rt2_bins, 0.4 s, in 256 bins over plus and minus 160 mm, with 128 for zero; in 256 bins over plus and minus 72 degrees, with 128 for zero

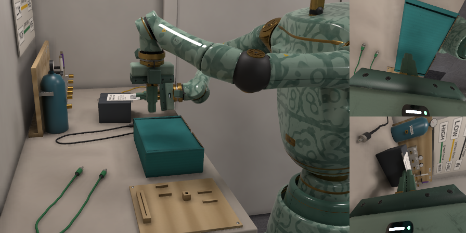R 599 -294 78, 99 -13 -8, 8 -2 100, 0. L 612 30 146, 0 1 -100, -100 1 0, 0. Base. Camera 786 1007 483, -22 -91 -34, -97 23 2

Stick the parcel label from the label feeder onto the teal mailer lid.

0 124 133 149 128 128 128 254 128 128 128 128 128 128 255 128 128 128
